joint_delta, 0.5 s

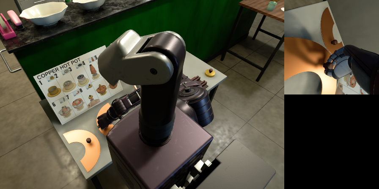R joints 57 37 -102 99 29 -36 -5, 459 -62 822, 44 -22 -87, 11 97 -20, 17, tips 14 25 104, 20 55 105, 4 54 105, -8 35 47, -18 35 43. Torso joints 762. Base. Camera -93 152 1694, 51 -42 -75, -63 -77 0

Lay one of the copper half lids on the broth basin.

R607584475618596466467485t499516494i499492498m501493497r499501499l500500500 T498 B500500500
